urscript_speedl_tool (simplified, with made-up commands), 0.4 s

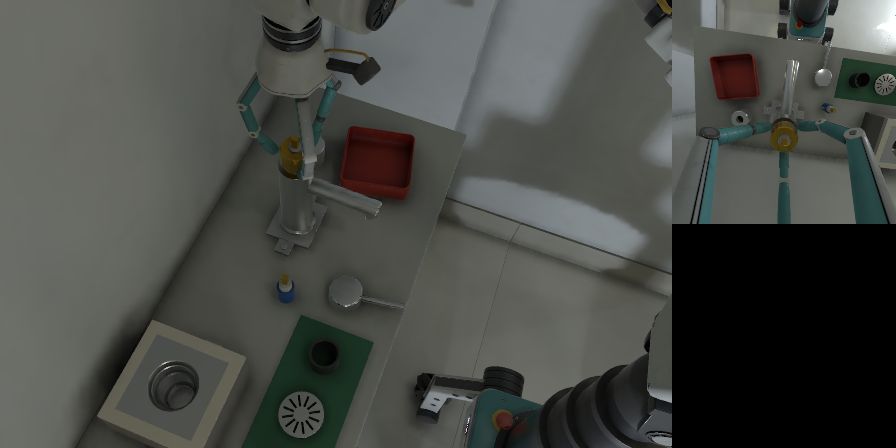R -26 662 493, 0 100 0, -69 0 -73, 47, tips 0 -30 199, 26 15 199, -26 15 199. Base. Camera 840, 3 86 50, 100 -4 0

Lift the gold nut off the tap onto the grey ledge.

speedl(in_tool([0.002, 0.001, -0.002, -0.02, 0.00, 2.25]), a=5)
rq_move(185)
set_thumb([0.000, -0.002, 0.000])
set_index([0.000, 0.000, 0.000])
set_middle([-0.003, 0.000, 0.000])
set_base([0.000, 0.000, 0.000])
